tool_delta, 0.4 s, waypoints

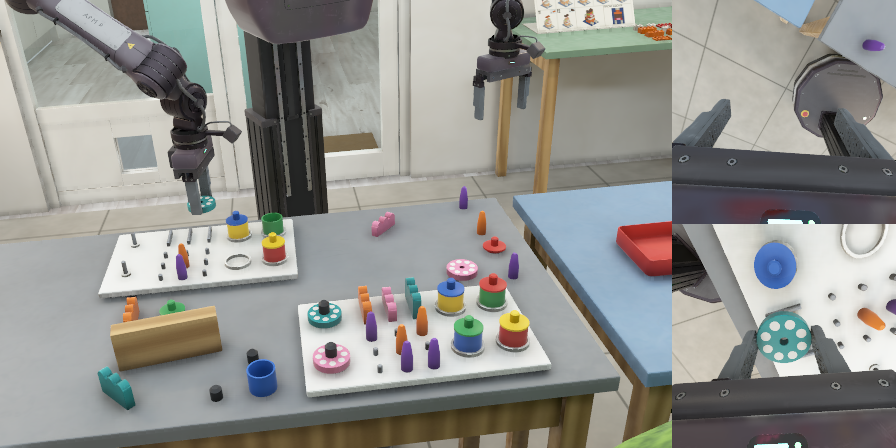R -298 589 1218, 1 100 0, -13 0 -99, 55. L 336 512 1454, 0 100 -1, -88 0 -48, 110. Base. Camera 686, -3 47 88, 100 5 0

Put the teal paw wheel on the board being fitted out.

R386534507499500517490 L500499500500500500500 B500500500
